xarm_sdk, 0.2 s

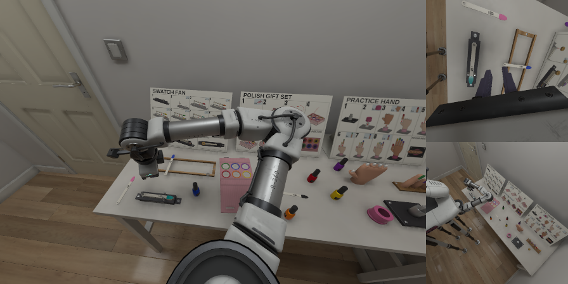R 533 277 118, 23 20 -95, 85 43 29, 23. Base. Camera 253 13 545, 73 11 -67, 15 -99 0
arm.set_servo_cartesian([532.8, 276.5, 118.0, 162.9, -4.3, 118.3])
arm.set_gripper_position(178)
base.move(0.0, 0.0, 0.0)

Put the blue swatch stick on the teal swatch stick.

arm.set_servo_cartesian([556.0, 278.7, 118.7, 158.1, -0.3, 130.0])
arm.set_gripper_position(202)
base.move(-0.2, 0.0, 0.0)
